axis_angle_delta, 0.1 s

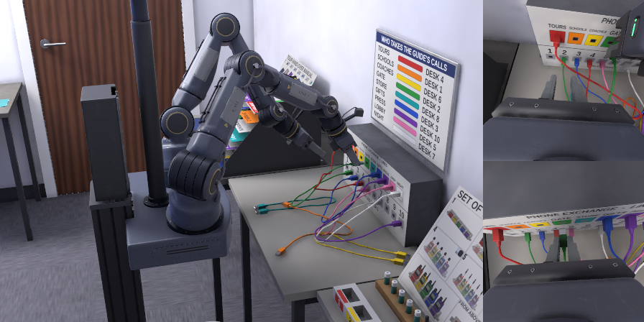R 614 53 163, 49 -1 -87, -1 -100 1, 14. L 534 168 159, 75 -1 -66, 0 -100 1, 28. Base. Camera -92 -1559 938, 18 90 -40, 98 -21 -3

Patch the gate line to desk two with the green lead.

right position: 0.2 0.0 0.0; rotation: -0.38 -0.58 0.72 0.4; gripper: 0.0
left position: 0.0 0.0 0.0
base: 0.0 0.0 0.0
